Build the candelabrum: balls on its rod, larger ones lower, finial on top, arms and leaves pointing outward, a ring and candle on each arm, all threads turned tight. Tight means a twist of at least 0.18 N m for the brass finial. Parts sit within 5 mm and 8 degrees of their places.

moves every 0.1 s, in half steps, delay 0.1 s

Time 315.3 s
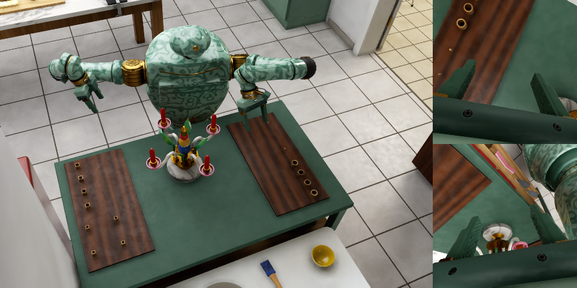C550 R397817560534594496511500599070e349814607 L559817537527587459417499444080e608784590

hold
hold
hold
hold
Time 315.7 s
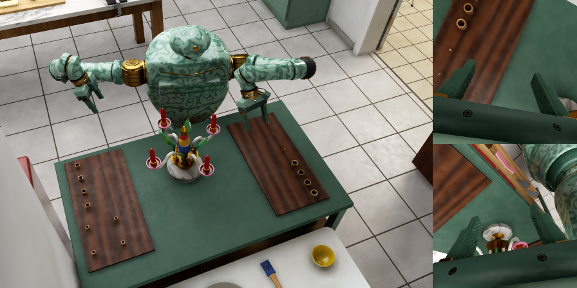C550 R397817560534594496511500599070e349814607 L559817537527587459417499444080e608784590

done
